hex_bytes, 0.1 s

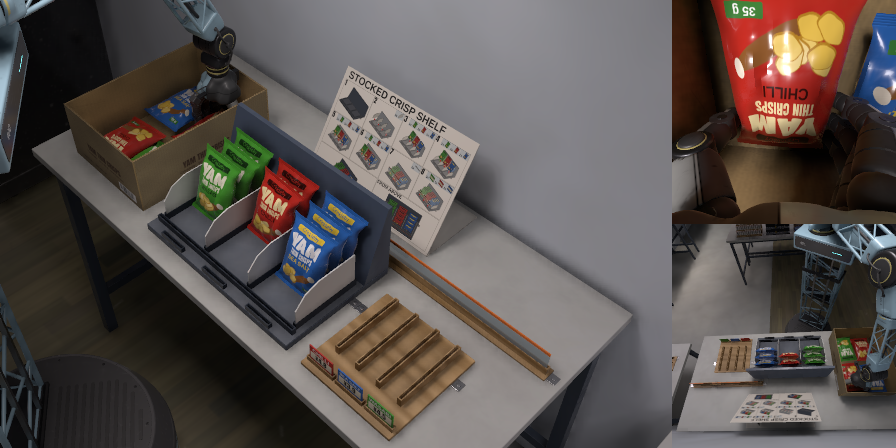R -303 1478 1811, 0 100 0, -74 -1 67, 113, tips 0 -68 177, 30 68 179, 0 68 179, -30 68 179. Base. Camera 1472, 0 72 70, 100 0 0

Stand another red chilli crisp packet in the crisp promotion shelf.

7FF80B7F48008008004ED8008147FF8007E47FF8007F17FF800800800800800800
